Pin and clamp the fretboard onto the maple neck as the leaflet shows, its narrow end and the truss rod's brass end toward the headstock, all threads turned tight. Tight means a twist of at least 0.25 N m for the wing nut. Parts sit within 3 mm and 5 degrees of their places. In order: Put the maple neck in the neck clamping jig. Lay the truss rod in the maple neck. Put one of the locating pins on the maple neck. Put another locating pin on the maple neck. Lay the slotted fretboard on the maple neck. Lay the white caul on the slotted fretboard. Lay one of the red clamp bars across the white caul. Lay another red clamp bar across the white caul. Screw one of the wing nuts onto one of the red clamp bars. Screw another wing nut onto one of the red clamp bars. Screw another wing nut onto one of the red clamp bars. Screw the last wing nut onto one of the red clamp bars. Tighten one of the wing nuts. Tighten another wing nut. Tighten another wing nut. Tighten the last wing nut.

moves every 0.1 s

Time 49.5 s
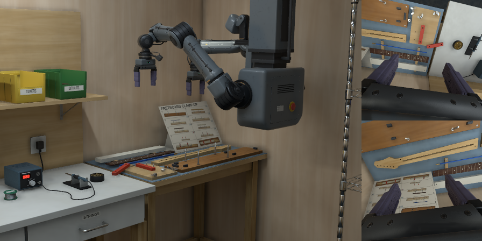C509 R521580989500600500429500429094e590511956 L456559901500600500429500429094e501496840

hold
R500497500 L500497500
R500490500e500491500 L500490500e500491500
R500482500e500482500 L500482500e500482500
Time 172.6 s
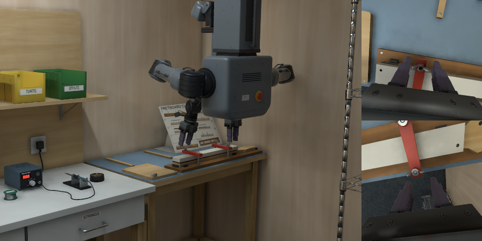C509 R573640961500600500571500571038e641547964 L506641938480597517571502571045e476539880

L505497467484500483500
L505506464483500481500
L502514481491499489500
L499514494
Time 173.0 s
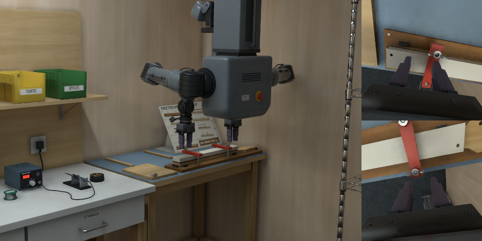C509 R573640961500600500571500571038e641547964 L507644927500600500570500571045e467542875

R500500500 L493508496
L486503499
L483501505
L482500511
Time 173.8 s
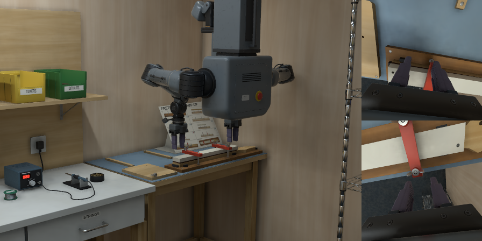C509 R572640960500600500571500571038e641547964 L498645935501600499571500571044e467544876

L515500511
L520500503501500500500
L521500492
L518500484e496495498
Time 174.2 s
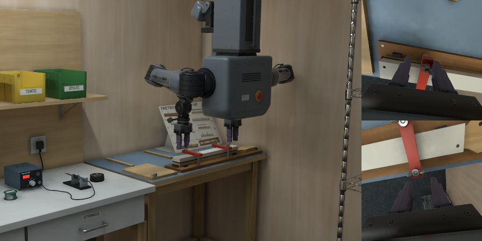C509 R572640961500600500571500571038e641547964 L505645935500600500570500571045e471545878

L516501480e492497496
Re500499499 L506501480e490498494
L493500481e485497491
L485499489e485497491
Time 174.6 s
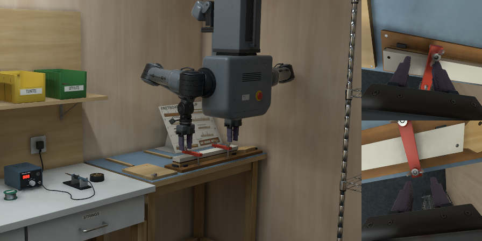C509 R573640961500600500571500570038e641547964 L507646928501600500571499571046e467543875

L480501497
L478500507
L476500516
L484500521
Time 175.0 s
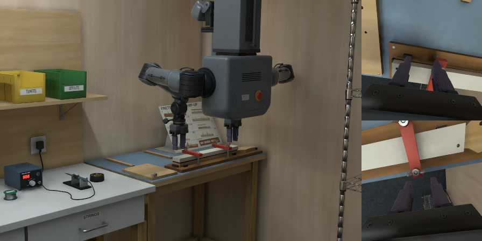C509 R572640961500600500571500571038e641547964 L498645931501600500571500571044e464543874

L497501519
L506501517
L514500513
L519500505
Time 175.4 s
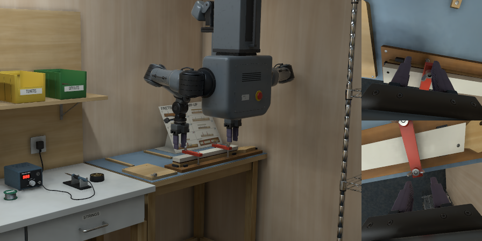C509 R572640961500600500571500571038e641547964 L501646937500600500571500571044e471544877

L520500494
L518500485
L518500480
L508501480
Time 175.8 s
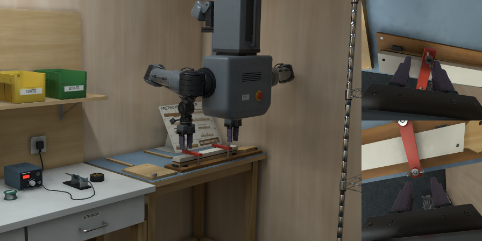C509 R573640961500600500571500571038e641547964 L508646932500600500571500571045e470544877

L495501482
L486501487
L480500495
L478500505
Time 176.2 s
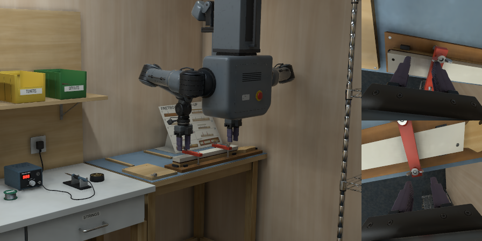C509 R573640960500600500571500571038e641547964 L505646927502600500571499570046e464544874

L476500514
L481500521
L494501520
L504500518
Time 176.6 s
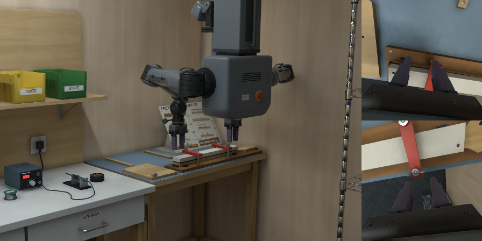C509 R572640960500600500571500571038e641547964 L498646935501600499571500571044e467545875

L512500514
L518500507
L521500496
L520500486e498497499
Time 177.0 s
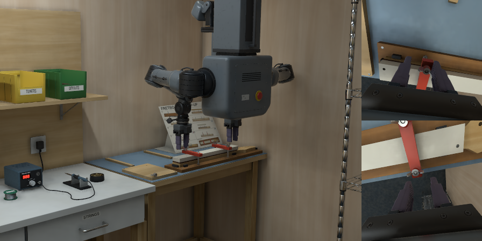C509 R572640961500600500571500571038e641547964 L504646936500600500570500571044e472545878

L518500481e494497497
L510500480e492496495
L497500481e484496492
L487500486e483499490
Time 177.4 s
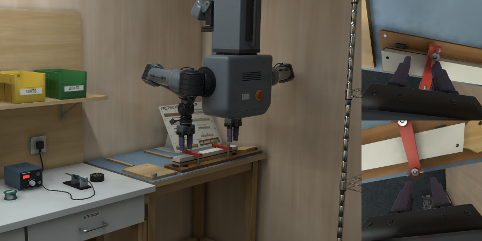C509 R573640961500600500571500571038e641546964 L507646928501600500571499571046e468544876

L481501494
L478501503
L476500513
L479500520
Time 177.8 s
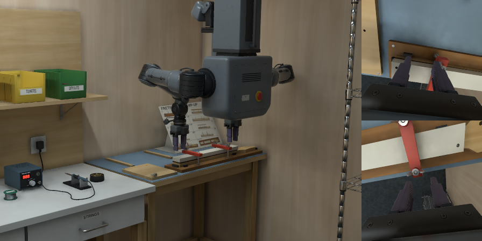C509 R572640960500600500571500571038e641547964 L500646929501600500571500570044e464544874

L492500520
L502500518
L511500516
L513500511
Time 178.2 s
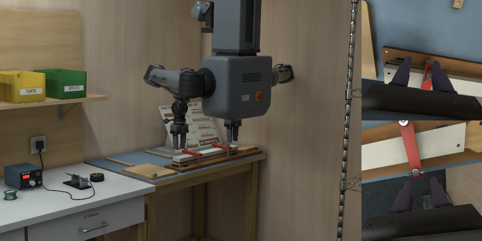C509 R572640960500600500571500571038e641547964 L500646937500600499571500571044e470545877

L509500506
hold
hold
hold
L506500496
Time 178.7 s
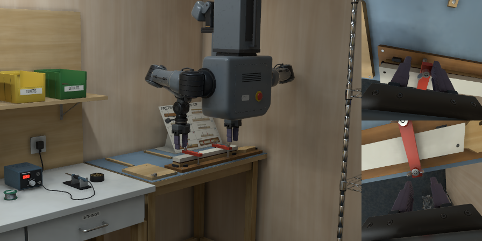C509 R572640961500600500571500571038e641547964 L501646938500600500571500571044e472545878

L512500492
L515500488
L515501486
L512501485
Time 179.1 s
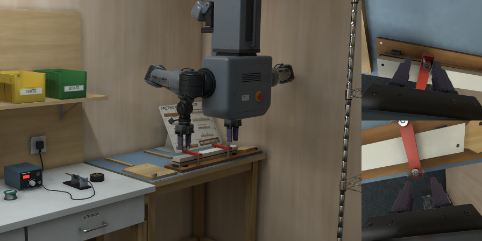C509 R572640961500600500571500571038e641547964 L507646934500600500570500571045e471545878

L507500486
L503498495
L502496503
L501489504
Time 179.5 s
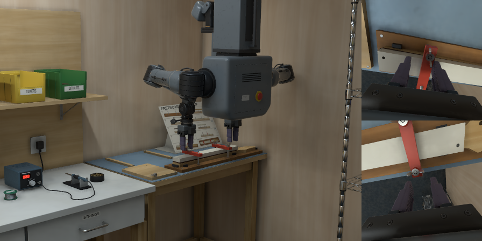C509 R572640961500600500571500571038e641547964 L509646931500600500571500571045e470545877

L498483499
L490483485500499500500
L483487471500498500503e473486482
L477495462500497500500
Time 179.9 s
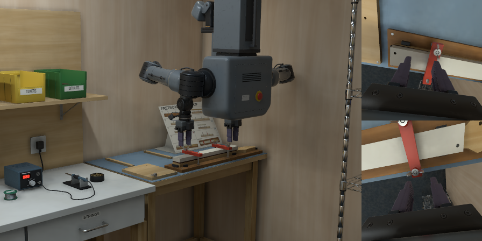C509 R572640961500600500571500571038e641547964 L505639925500600500569500572045e463540872

L475502458500497500500
L475507455499497500500
L475509455499497500500
L474510456500497500500
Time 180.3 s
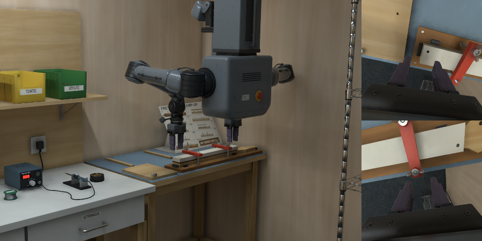C509 R573640961500600500571500571038e641547964 L494641906500600500566500575048e448540859

L473510456500497500500e473501465
L474510456499497500500
L474510456500497500500
L474511456500497500500
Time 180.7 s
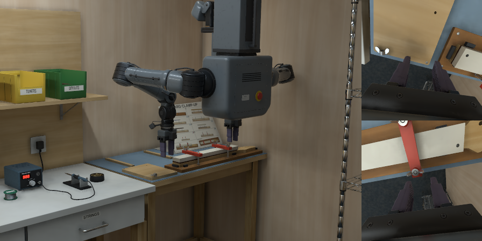C509 R572640961500600500571500571038e641547964 L483646886500600500562500578048e436541841

L475511456499497500500
L477509460499497500500e484501458
L479508464500497500500e488501460
L484506473500498500500e492500469
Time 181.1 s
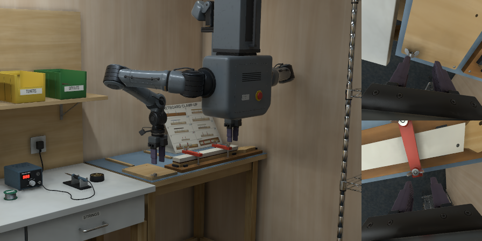C509 R572640961500600500571500571038e641547964 L473650868500600500559500581048e429543822

L490504482e496502480
L495502492
hold
hold
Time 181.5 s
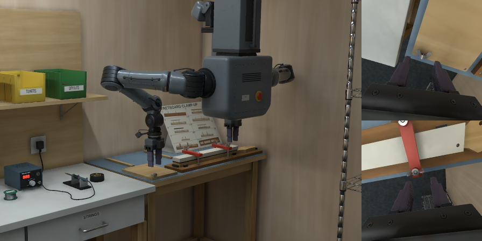C509 R572640961500600500571500571038e641547964 L470651863500600500558500581048e428543816

hold
L499508501500501500500
L499516503500502500500
L500521503500503500500
